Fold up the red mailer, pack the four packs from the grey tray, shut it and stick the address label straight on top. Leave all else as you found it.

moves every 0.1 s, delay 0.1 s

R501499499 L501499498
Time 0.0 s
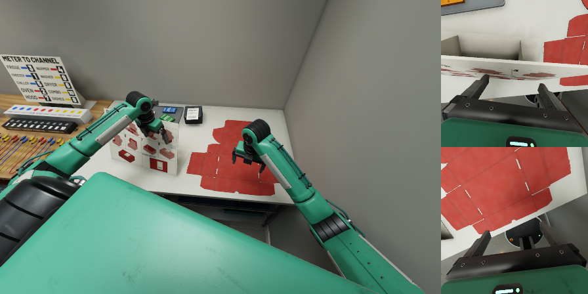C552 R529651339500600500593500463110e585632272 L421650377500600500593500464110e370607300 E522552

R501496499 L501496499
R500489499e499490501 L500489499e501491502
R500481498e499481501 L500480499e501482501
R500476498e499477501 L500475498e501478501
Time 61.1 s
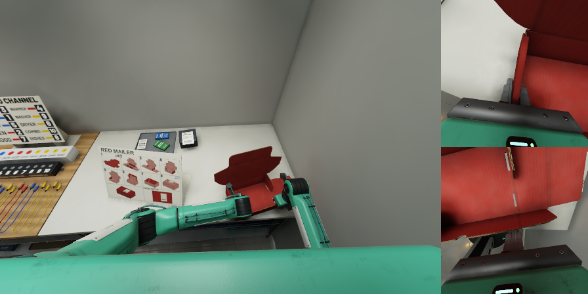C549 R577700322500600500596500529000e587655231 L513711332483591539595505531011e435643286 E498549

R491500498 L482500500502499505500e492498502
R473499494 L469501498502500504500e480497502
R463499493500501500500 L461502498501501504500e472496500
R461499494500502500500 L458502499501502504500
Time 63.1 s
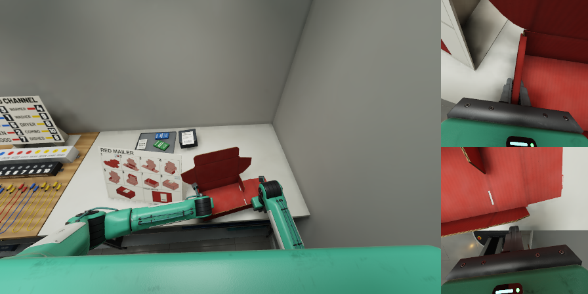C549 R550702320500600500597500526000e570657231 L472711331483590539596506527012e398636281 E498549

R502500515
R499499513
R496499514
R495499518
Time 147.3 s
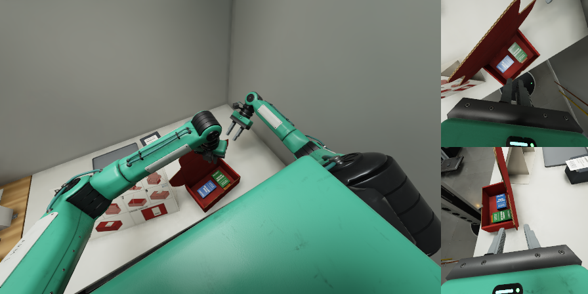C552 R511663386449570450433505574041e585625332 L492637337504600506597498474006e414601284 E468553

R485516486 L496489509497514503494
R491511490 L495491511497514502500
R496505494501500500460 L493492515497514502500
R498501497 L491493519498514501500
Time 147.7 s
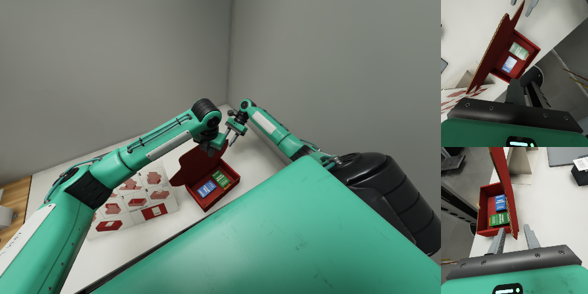C552 R506669382449570450433504574029e583628330 L489633343501600500589500454000e416594288 E468553

L489495524499514501500
L486497528500514501500
L485498531500514500500
R501498496502500502500 L484502532500514500500
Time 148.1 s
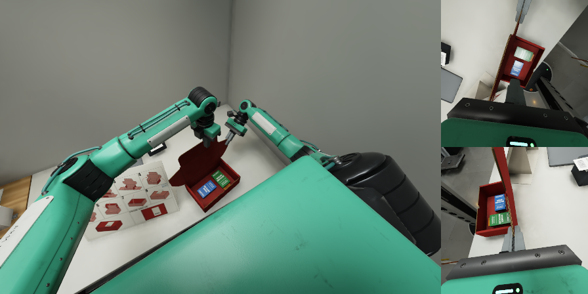C552 R506669382449571450433504574003e583628329 L485632354500600499579500438000e418589290 E468553

R503498495504500503500 L485507530501513500500
L492520517501509500500
R501498497501500501500 L499530504501504500500
L507522491e503510497
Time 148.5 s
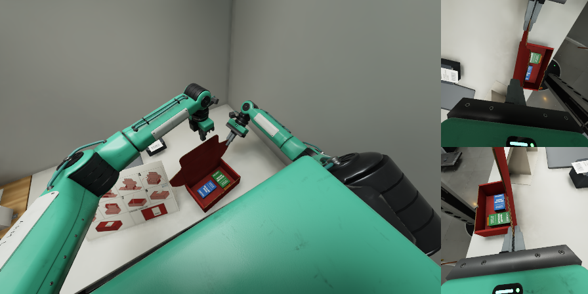C552 R507669381447571453433499574002e585629327 L480640365500600499567499426000e422588292 E468553

L513508482
L516503480
L516507480
L515513481
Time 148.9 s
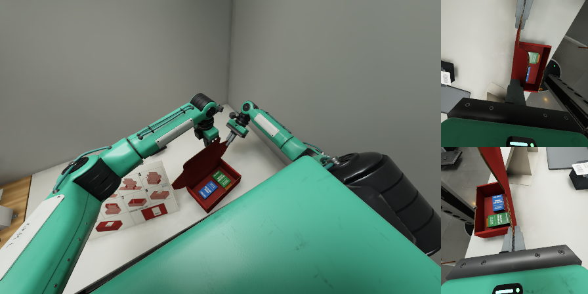C552 R507669381447570453432497573003e586629327 L486643358500600500568500426000e422591291 E468553

L513519482
L512525483
L511529484
L508530486
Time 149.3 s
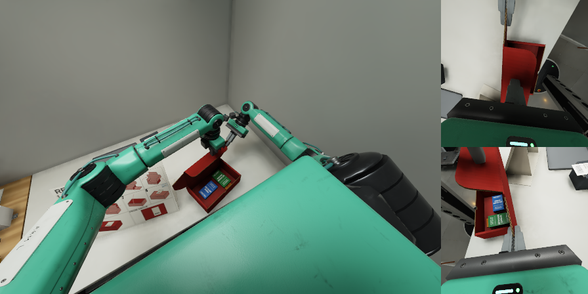C552 R507669381447570453432497573004e586629327 L492652352500600500568500426000e424597289 E468553

L505529489
L498528497
L492526506
L488519511
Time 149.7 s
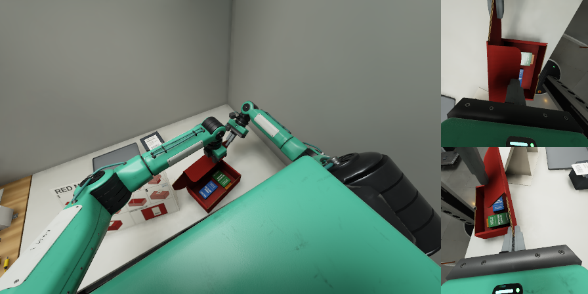C552 R507669381447571453433498574003e586629327 L491663352499600499567500426000e426602287 E468553

L488512511
L491506507
hold
hold
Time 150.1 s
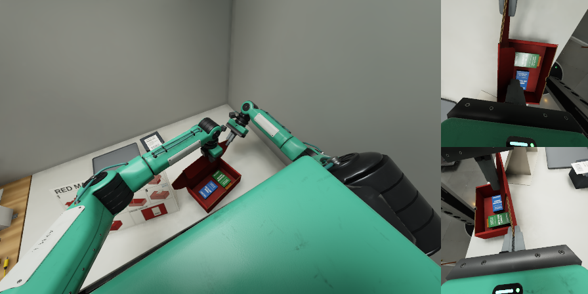C552 R507669381447571453433499574002e586629327 L488666355500600499567499426000e426602287 E468553

hold
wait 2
R499498499
hold
hold
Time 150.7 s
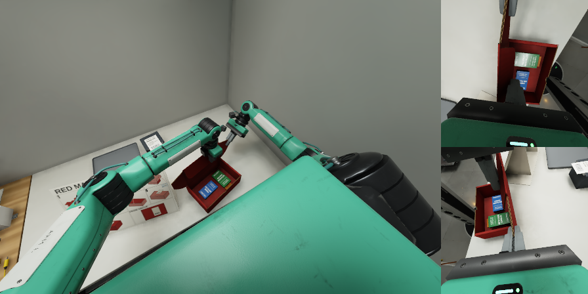C552 R507669381447571453433499574002e585629327 L488666355500600499567499426000e426602287 E468553

hold
L512489483e498497501
L522478467501500499510
L507478459505500495508
L485485458508500491510
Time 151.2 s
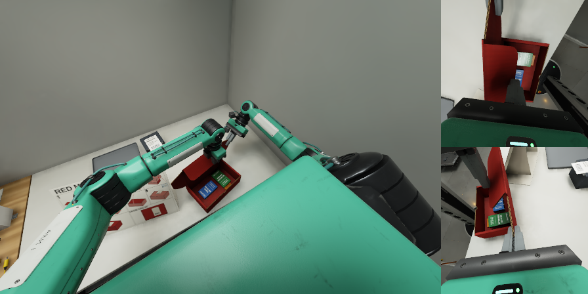C552 R507669381447571453433499574002e585629327 L494661347501600501567500426009e419603284 E468553

L467490461509500489500
L460492463509500488514
L459494464509500488500
L460494465510499488507e442508446
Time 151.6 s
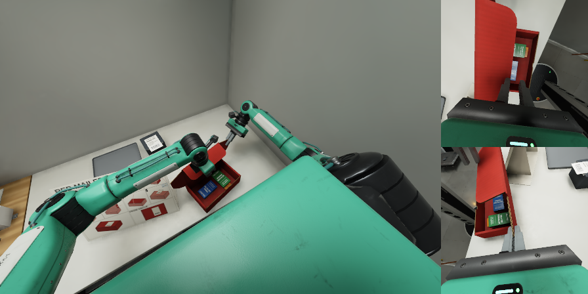C552 R507668381447571453433499574002e586629328 L481657331517597515567500426020e393610266 E468553

L460494467511499488500
R501498498 L459495469512498489506
R501498495503500503500 L460498477514496490500
R503498493506500505500 L463502486515493492505
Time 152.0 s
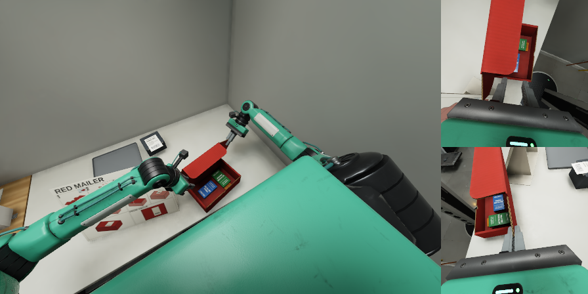C552 R507668381447571453433499574002e586629328 L466654319531590530568501427033e376611246 E468553

R505499492507500506500 L467505493515491493500
R505499493506500506500 L472505499516490494504
R503500496504500504500 L474506503515490496500
L477506504513490497500
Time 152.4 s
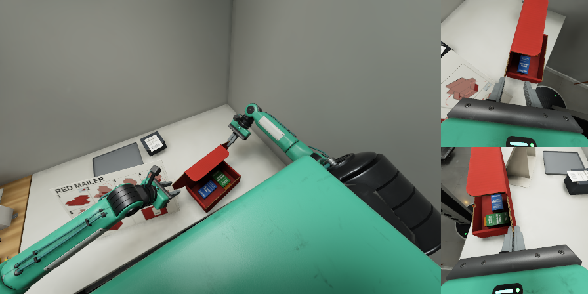C552 R509668379440569460434486573002e592630322 L450656316534575556578511439042e367615216 E468553

L484505503509493498500
L493502501505497499500
hold
hold
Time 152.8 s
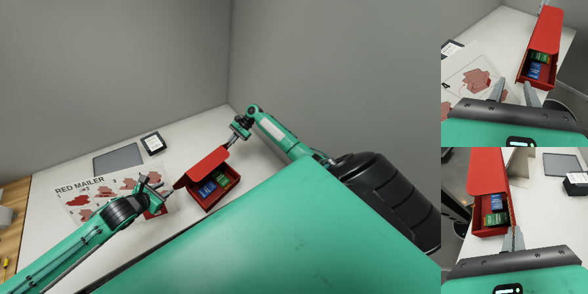C552 R509668379440569460433485573002e592630322 L444658317531568567583515446042e368618210 E468553

L500499498
hold
hold
hold
L507511504500498500497
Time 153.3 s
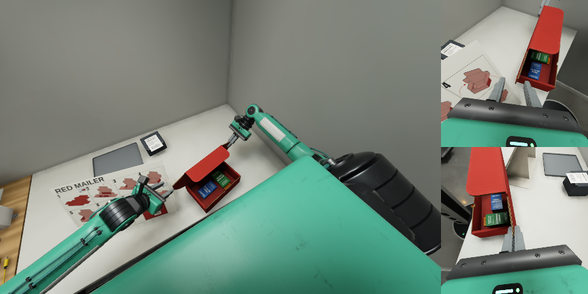C552 R509668379440569460433485573002e592630322 L444658317531568567583515447042e368618209 E468553

L515522508500496500490
L520525510
L520522509500498500468
R500498498501502501500 L513514504
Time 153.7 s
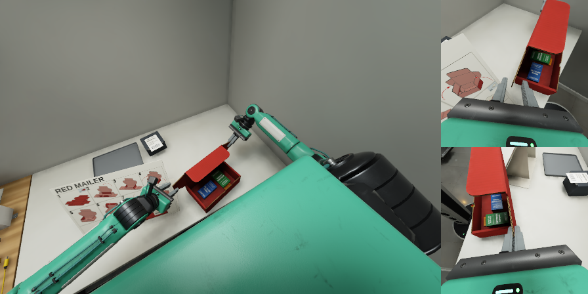C552 R509668379440569460433485573002e592630322 L450667321528568568585515449022e377627213 E468553

R501498497501505502500 L505504500501499499500
R501498494499510501500 L501500498501493499500
R501499494496515501500 L503500498500487498500
R501499493496518501500 L504500498500484497500
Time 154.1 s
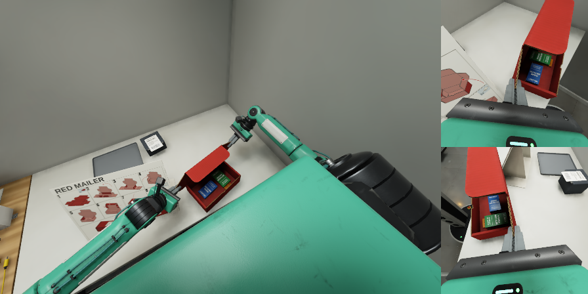C552 R510668378436569466442485580002e596632316 L453670322524567570589514456002e383633211 E468553

R501499492496519501500 L505499498500483497500e526520493
R501499492496519501500 L505499499500483497500
R500499492496518500500 L504499499500484497500
R499499492497518500500 L504500499500484497500
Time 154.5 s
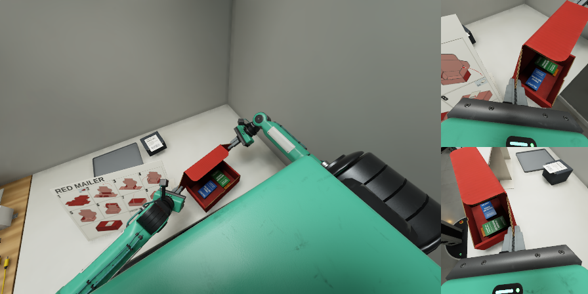C552 R511669376428567482467490594002e600635306 L455670322509566574597510479002e394641208 E468553

R499499491497519500500e504509473 L504499500500483497500
R500499491497518500500e502510472 L505499500500483498500
R499499491497518500500 L505498501500484498500
R498499491498518500500 L504498501500484498500
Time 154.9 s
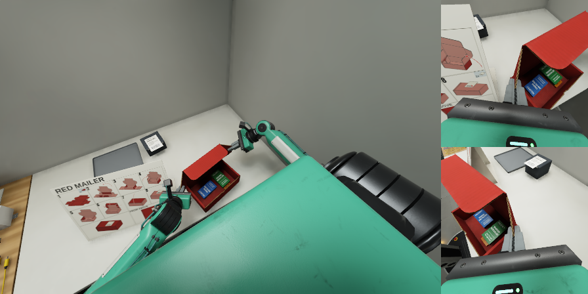C552 R511669373426567500495494600002e602639294 L457670322493567574600506504002e408649207 E468553

R498499491498518501500 L504498501500484498500
R498499491498518501500 L505499501501484499500
R497499490499518501500 L506499500501484500500e532508507
R497499490499518501500 L505499500501483500500e531506509
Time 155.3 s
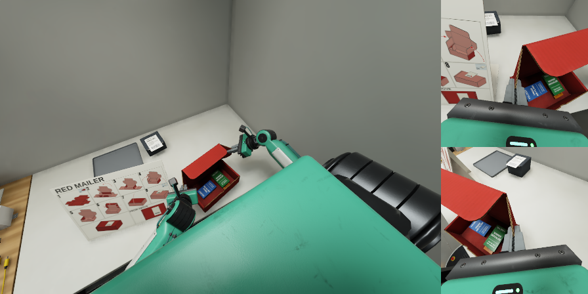C552 R510669370428567519523496597003e601642281 L460670323477567571596503528002e423653209 E468553

R496499491499518501500 L505499501501484499500
R496499491499518501500e476514467 L505500502501484499500
R495499491499518501500 L505500502501484500500
R495499492499518502500 L504499502501484500500
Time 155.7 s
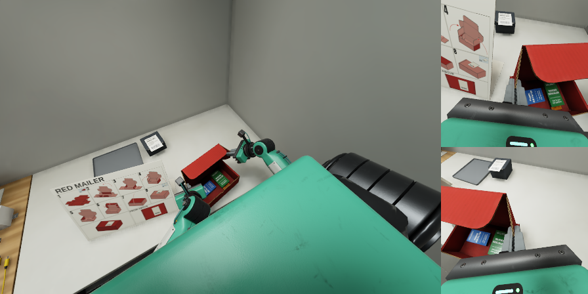C552 R509669367436567538549498587003e591648266 L462670324461566564586502551002e437655213 E468553

R494499492499518502500 L504499502501484499500
R494499492499518501500 L504500503500483499500
R495499492500517502500 L504500502501484500500
R500503491505510507500 L506503497505491504500
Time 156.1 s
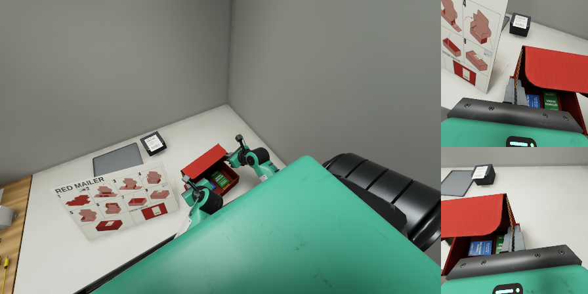C552 R506669364448567553571500570003e575652253 L464670326447566554571500570002e450655219 E468553

R505506490510503511500 L507507491510497509500e498501495
R509507489513500512500 L509509489512499512500
R509508489513500512500 L509509489512500512500
R508510491512500512500 L508511490512500512500
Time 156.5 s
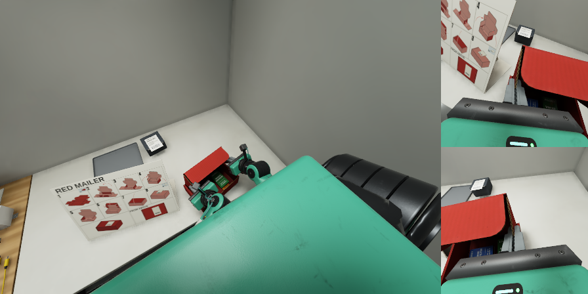C552 R509672361442549565575501566003e585647242 L468673323436549559567499574002e449655216 E468553

R507511492512500512500 L507512491512500512500
R506512492512500512500 L507512492512500512500
R506513492511500511500 L506513492512500512500
R507514493511500511500 L506513493512500512500
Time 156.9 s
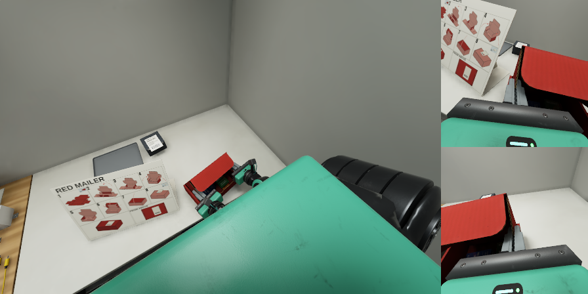C552 R511677358435524572575503566003e607638252 L471678320430526566568497573002e448655215 E468553

R507513494510500510500e532482551 L505512494511500512500
R505508496506500506500 L502507496507500508500
L500501498503499503500
hold
